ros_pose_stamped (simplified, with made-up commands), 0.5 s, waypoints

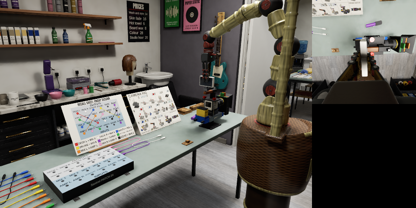R 491 -97 366, 1 0 -100, -11 -99 0, 17. Base. Camera -240 1340 629, 61 -74 -27, -77 -64 -1
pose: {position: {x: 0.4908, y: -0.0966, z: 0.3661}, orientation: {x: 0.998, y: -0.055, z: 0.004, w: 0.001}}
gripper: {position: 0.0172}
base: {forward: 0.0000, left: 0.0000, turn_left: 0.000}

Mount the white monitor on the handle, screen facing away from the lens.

pose: {position: {x: 0.4908, y: -0.0966, z: 0.3501}, orientation: {x: 0.999, y: -0.054, z: 0.004, w: 0.002}}
gripper: {position: 0.0081}
base: {forward: -0.0001, left: -0.0006, turn_left: 0.000}
